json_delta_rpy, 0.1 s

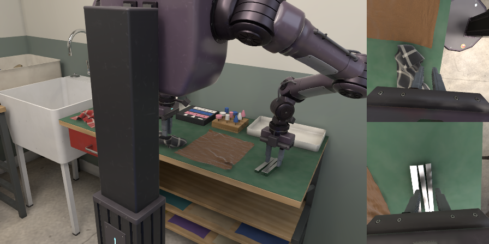R 429 -205 855, 1 1 -100, -9 -100 -1, 34. L 304 205 902, 1 0 -100, -100 -5 -1, 18. Base. Camera -565 -488 1404, 76 53 -38, 58 -81 2

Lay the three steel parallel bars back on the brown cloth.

{"right": {"position": {"x": -0.3, "y": -0.7, "z": -2.6}}}
